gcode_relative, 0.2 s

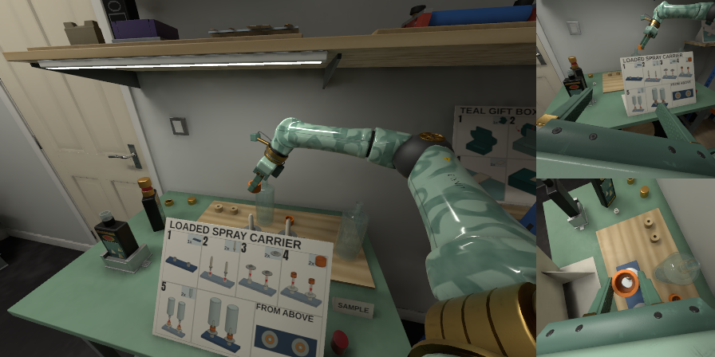R 597 -327 279, 43 31 -85, 57 -82 0, 41. L 414 230 287, 48 -85 -22, -87 -42 -25, 110. Base. Head -36 28. Camera 151 -54 573, 71 -53 -46, -59 -80 0

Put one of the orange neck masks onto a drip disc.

T1 G91 G1 X5.1 Y9.2 Z-34.1 A-0.3 B0.7 C-6.0 S32.7
